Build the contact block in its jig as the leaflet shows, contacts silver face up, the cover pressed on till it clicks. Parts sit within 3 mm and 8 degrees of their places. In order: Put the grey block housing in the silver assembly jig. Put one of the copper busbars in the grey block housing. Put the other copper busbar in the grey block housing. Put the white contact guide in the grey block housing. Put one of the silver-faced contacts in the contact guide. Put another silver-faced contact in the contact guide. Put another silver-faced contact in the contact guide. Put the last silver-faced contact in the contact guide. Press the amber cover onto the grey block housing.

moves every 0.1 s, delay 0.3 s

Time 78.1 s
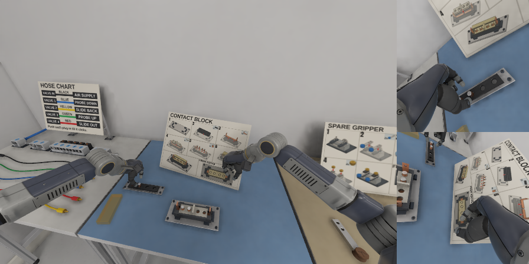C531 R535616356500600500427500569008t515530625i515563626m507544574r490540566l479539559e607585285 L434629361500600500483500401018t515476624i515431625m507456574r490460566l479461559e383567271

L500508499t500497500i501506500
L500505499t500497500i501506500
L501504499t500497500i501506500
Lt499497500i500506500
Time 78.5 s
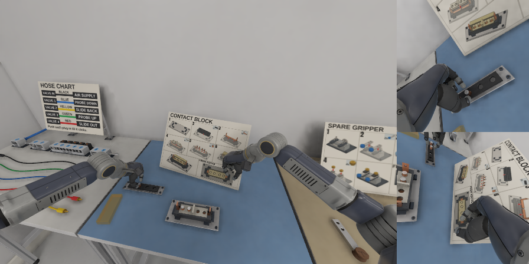C531 R535616356500600500427500569008t515530625i515563626m507544574r490540566l479539559e607585285 L433633360500600500483500401011t515472624i515436626m507456574r490460566l479461559e384569271

Lt499496500i500506500
Lt500496500i501506499
Lt501500500i500503499
Lt501496499i501507498
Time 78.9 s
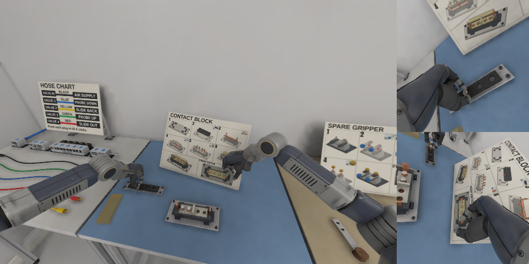C531 R535616356500600500427500569008t515530625i515563626m507544574r490540566l479539559e607585285 L434634360500600500483500401004t515469624i516443626m507456574r490460566l479461559e384570271

Lt501491497i502510496m500500497r500500498l500500498
L500496499t501488496i502512495r500500497l501500497
L502491498m500500497e500494501
L511483495i502512496m500500497r500500497l501499497e502488505
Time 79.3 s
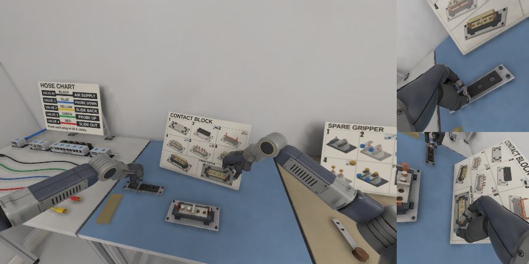C531 R535616356500600500427500569008t515530625i515563626m507544574r490540566l479539559e607585285 L434634361500600500483500401003t515468624i516445626m507456574r490460566l479461559e384570271

L523477493m500500497r500500497e503486507
L540477489m500500497l500500498e508486514
L553480486501501500500m500500497r500500497l500500498e514490522
L559485484e519493527
